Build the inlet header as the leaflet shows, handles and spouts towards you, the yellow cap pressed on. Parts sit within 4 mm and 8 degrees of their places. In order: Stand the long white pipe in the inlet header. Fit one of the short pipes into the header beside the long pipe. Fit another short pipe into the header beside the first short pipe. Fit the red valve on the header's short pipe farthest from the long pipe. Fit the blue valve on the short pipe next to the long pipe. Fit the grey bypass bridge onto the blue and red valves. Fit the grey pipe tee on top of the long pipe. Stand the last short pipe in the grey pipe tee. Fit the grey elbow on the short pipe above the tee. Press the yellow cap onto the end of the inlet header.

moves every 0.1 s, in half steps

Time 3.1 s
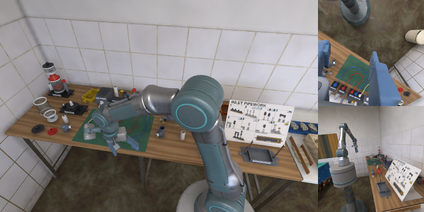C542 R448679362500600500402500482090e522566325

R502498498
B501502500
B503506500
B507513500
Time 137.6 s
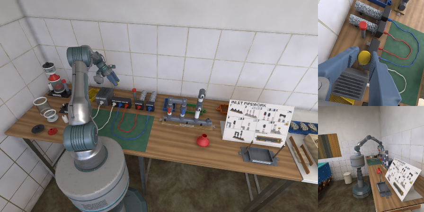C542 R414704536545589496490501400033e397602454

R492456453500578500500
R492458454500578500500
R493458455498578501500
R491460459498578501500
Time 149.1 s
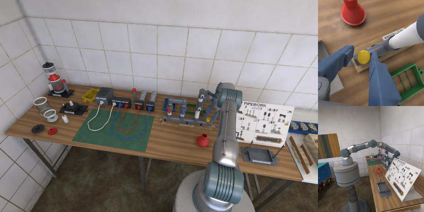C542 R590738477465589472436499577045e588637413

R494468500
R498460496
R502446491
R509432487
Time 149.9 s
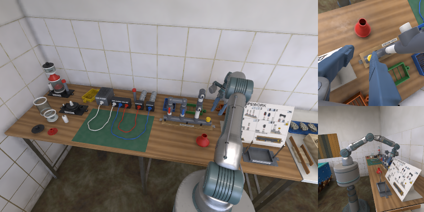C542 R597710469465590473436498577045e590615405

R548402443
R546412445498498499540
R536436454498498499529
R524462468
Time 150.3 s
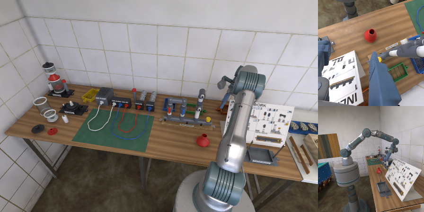C542 R606695459465590473436498576090e592602396

R513484482
R504492493499500502500
hold
hold
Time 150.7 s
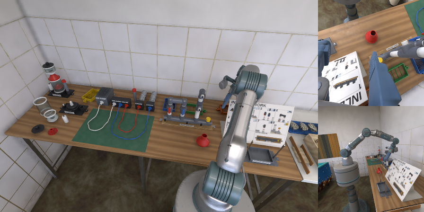C542 R607694458465589472436498576090e593601395

hold
hold
hold
hold
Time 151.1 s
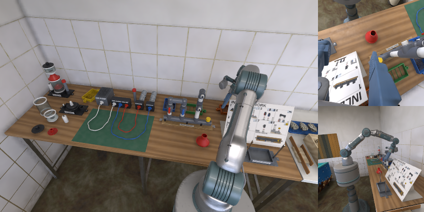C542 R607694458465589472436498576090e593601395

hold
hold
hold
hold
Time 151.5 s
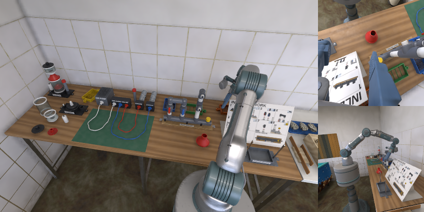C542 R607694458465589472436498576090e593601395

done
